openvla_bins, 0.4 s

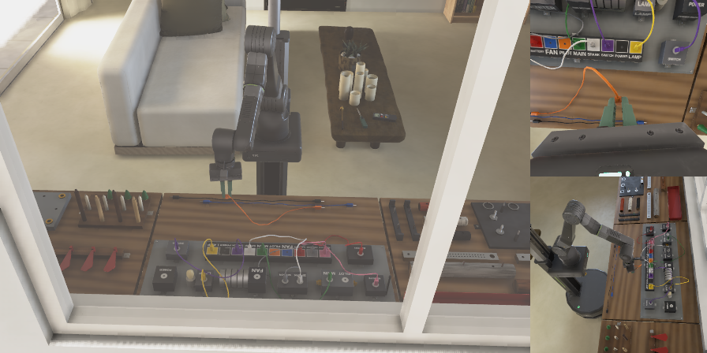R -138 62 1871, 0 82 57, -99 6 -9, 11. Base. Camera 1422, 0 -78 -63

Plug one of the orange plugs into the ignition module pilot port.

168 146 108 94 165 158 0 128 128 128
